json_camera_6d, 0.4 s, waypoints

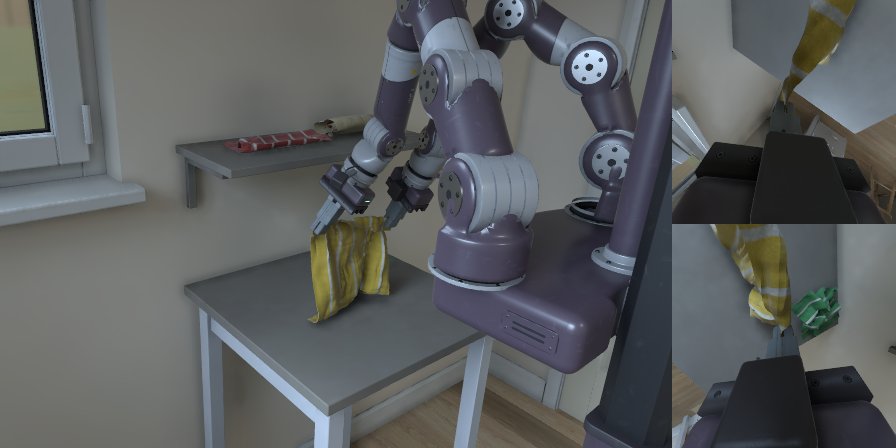R 122 -8 1269, -36 70 62, -48 -71 52, 3. L -31 5 1124, -54 75 38, 65 66 -37, 2. Base. Camera 1407, 5 -94 -35
{"right": {"position": [0.122, -0.008, 1.269], "rotation": [-0.799, 0.110, -0.592, -0.480, -0.710, 0.516], "gripper": 0.003}, "left": {"position": [-0.031, 0.005, 1.124], "rotation": [0.528, -0.051, 0.848, 0.652, 0.664, -0.366], "gripper": 0.002}, "base": [0.000, 0.000, 0.000]}

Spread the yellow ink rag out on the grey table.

{"right": {"position": [0.141, 0.028, 1.261], "rotation": [-0.789, 0.137, -0.599, -0.532, -0.641, 0.554], "gripper": 0.000}, "left": {"position": [-0.012, 0.045, 1.107], "rotation": [0.512, -0.134, 0.848, 0.725, 0.597, -0.343], "gripper": 0.000}, "base": [-0.001, 0.000, 0.000]}
